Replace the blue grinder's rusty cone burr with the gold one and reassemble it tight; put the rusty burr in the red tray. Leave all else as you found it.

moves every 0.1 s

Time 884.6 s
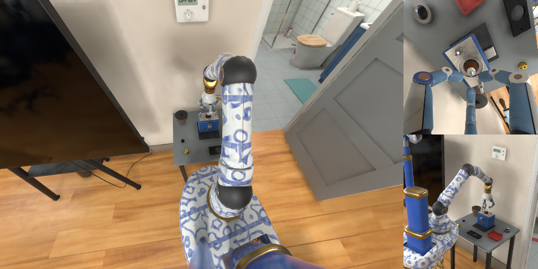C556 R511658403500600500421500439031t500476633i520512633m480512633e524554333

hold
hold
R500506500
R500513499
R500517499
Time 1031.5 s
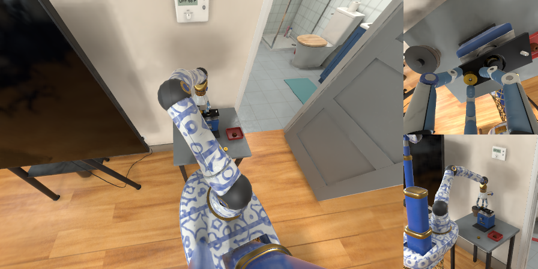C556 R498660401500600500564500423035t500475647i522513647m477513647e481567327

Rt500505500i496497500m504498500
Rt500505500i496497500m504497500
Rt500505500i496497500m504497500
Rt500505500i496498500m504497500
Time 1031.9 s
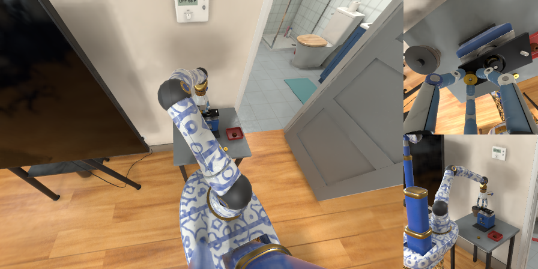C556 R498660401500600500564500423024t500480647i517510647m482510647e481567327

Rt500499500i496498500m505498500
Ri495498500m501500500
Rt500506497i494497497m506497497
Rt500514494i486492491m515491491
Rt500519491i480488486m522488486
Rt500515494i483491490m518490490
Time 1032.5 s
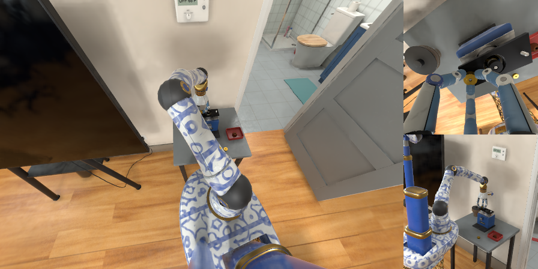C556 R498660401500600500563500423020t500482646i515508646m484509646e481567327

R500499500500507500500t500514494
R500499500500519500500t500514493i483491490m519490489
R500499500500527500500
R500499500500530500500t500513494i482493491m516488490
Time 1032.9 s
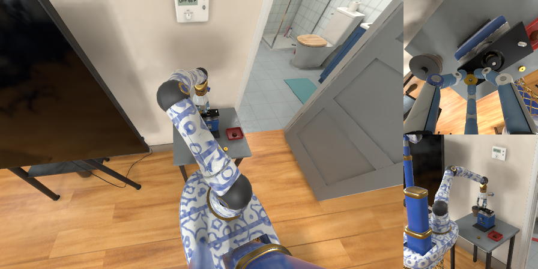C556 R498660401500600500549500413019t500483646i516506646m485511646e480568327

R500499500500525500500t500513494i480495490m516486490
Rt500515493i476496488m517482488
Rt500517492i473496486m517479487
R500499499500501500500t500518491i471497485m518478485
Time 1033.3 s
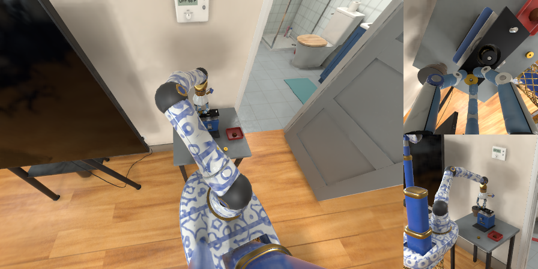C556 R498660401500600500524500403019t500483646i517504646m488514646e478569327

Rm517477485
Ri471499485
Rt500509496i485497494m510490494
Rt500501500i500499500m501500500
Rt500499500i501500500m499500500
R501499500t500499500i501501500m498500500
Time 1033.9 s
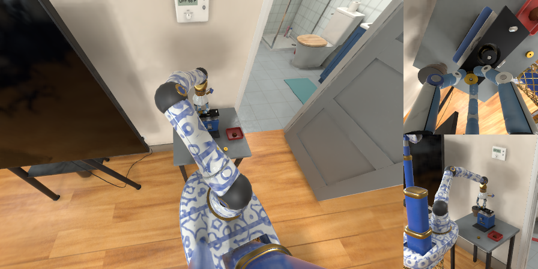C556 R498660401500600500523500403023t500481647i520503646m487515646e478569327

Rt500498499i500502499m498500499
Rt500498499i501502499m497501499
Rt500492500i505507500m491501500
Ri504507501m491500501
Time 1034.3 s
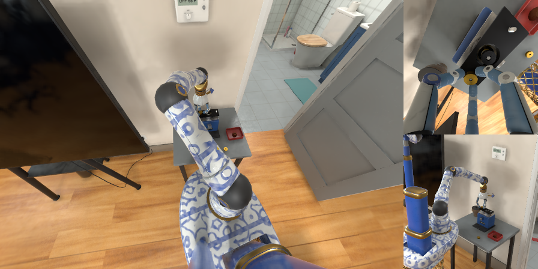C556 R498660401500600500523500403032t500476646i522508646m481516646e478569327

Ri503507501m493499501
hold
Rm499499500
Ri500501500
Ri500501500
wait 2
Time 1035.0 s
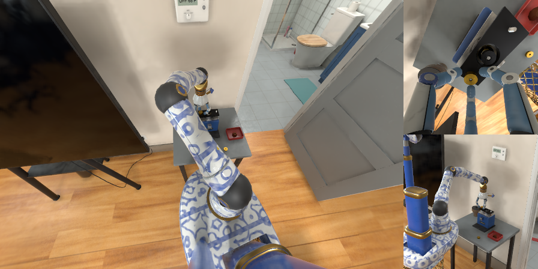C556 R498660401500600500523500403038t500473646i524513647m477514646e478569327

R500494500
R500488499500498500500
R501483498500492500500
R505482495500483500500
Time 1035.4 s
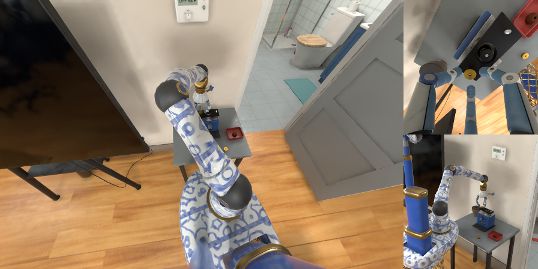C556 R498655400500600500528500404038t500473646i524513647m477514646e479567325

R514487486500469500500
R524493475500457500500
R530498468500450500500
R533502465499448500500
